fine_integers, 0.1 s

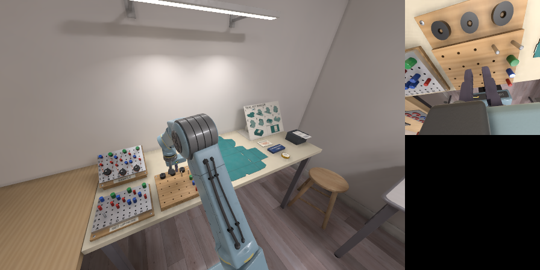R 578 70 76, 0 0 -100, 0 -100 0, 16. Camera 22 147 609, 79 -36 -50, -42 -91 0
57815,7021,7607,-31394,-31,-77,1641

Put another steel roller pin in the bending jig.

58742,3299,6907,-31418,-14,-63,1641
